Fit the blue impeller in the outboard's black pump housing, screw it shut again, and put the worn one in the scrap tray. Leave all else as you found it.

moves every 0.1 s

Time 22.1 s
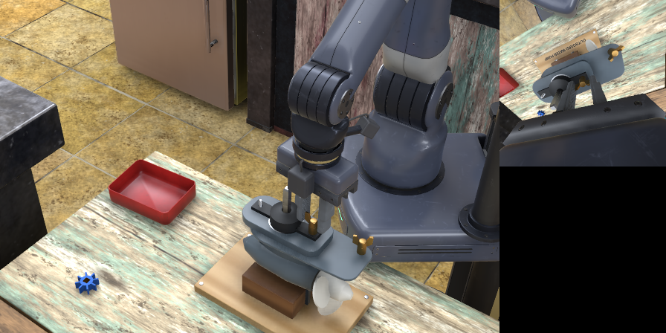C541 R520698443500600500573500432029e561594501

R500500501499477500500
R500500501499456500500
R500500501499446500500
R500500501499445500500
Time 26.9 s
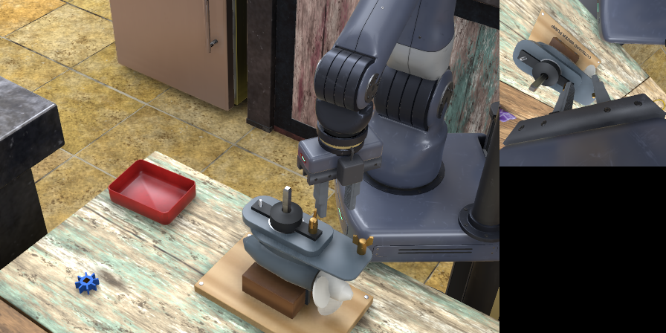C541 R528696449500600500594500533036e567593509

R485500505
R486500497
R488499491
R493499486
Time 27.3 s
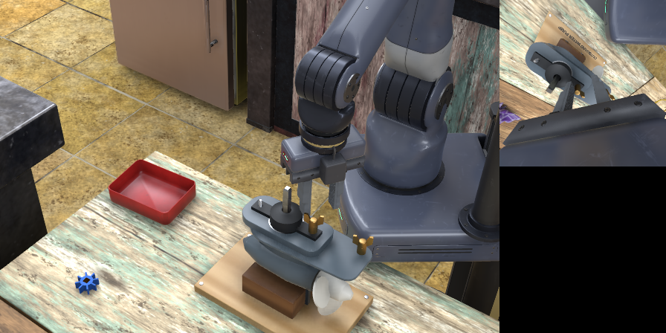C541 R522696449500600500595500533036e565593506

R498500483500501500500
R505500483
R510499485
R514499491
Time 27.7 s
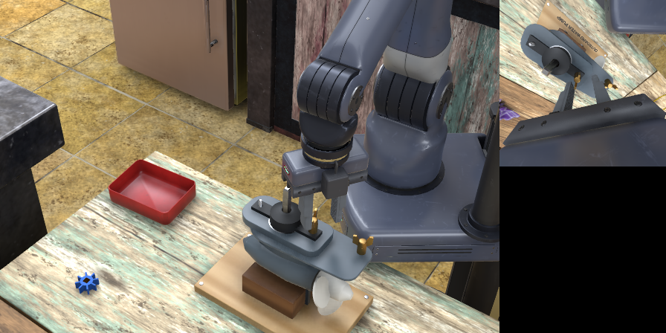C541 R523696441500600500595500532037e562594502

R515499497
R514500504499501500500
R512500510
R507499516500501500500
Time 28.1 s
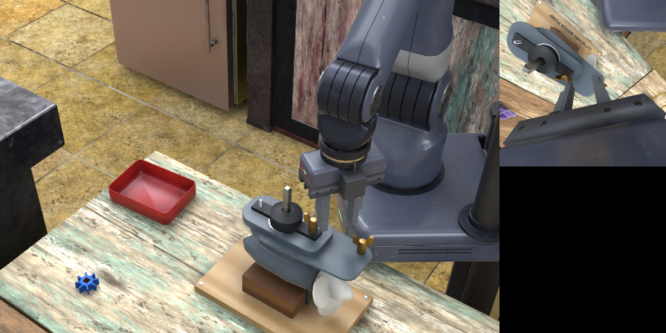C541 R528696441500600500595500531037e564593505

R502499519
R496500519
R491500516
R486499510
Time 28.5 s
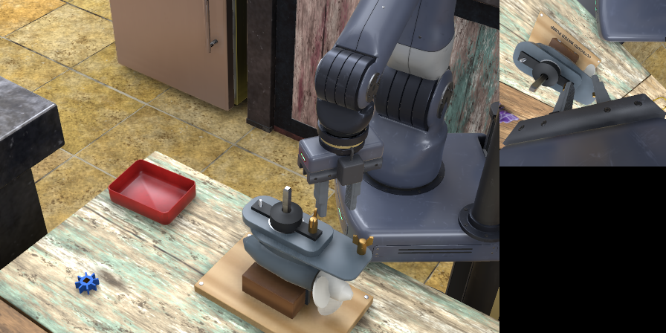C541 R528696449500600500595500530037e567593509

R485499505500501500500
R485500498
R486500492
R489501490
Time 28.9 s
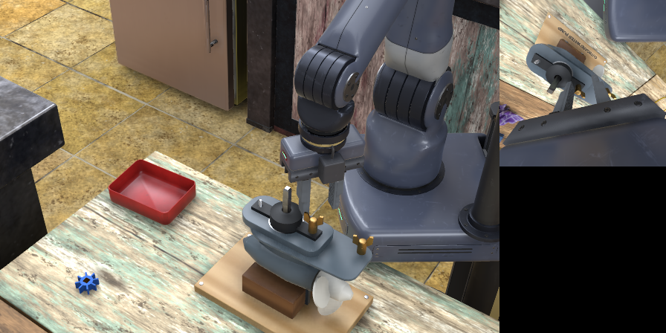C541 R522696449500600500596500529037e565593506

R493502490
R498504490
R500503491
R501502495
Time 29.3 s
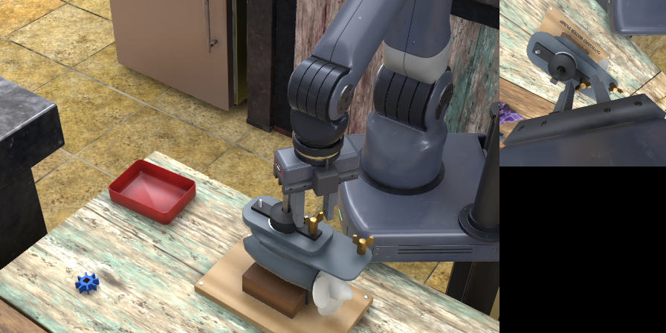C541 R520697444500600500596500530037e562594502

hold
hold
R500499501
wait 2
R500500501500500500464
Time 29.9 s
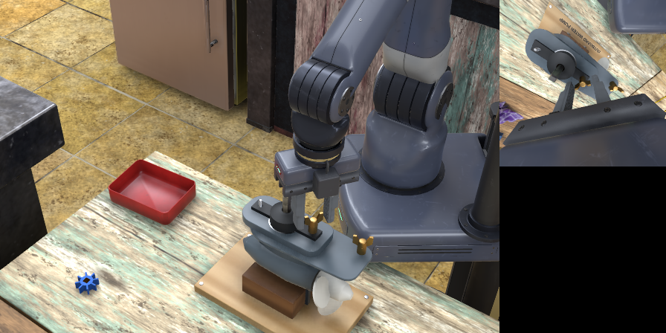C541 R520697444500600500596500530037e561594502

hold
hold
hold
R500500501500487500500
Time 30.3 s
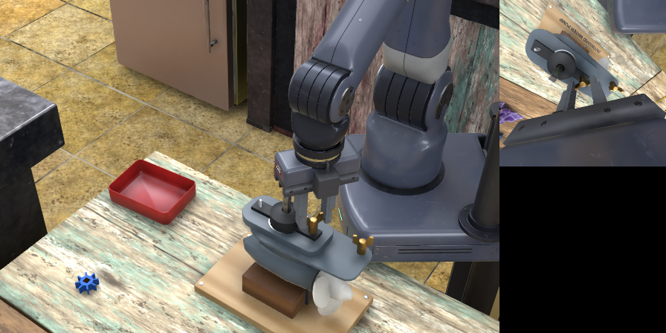C541 R520697444500600500596500530029e561594502

R500499501500465500500
R500499501500454500500
R500500500499457500500
R500499500499469499500
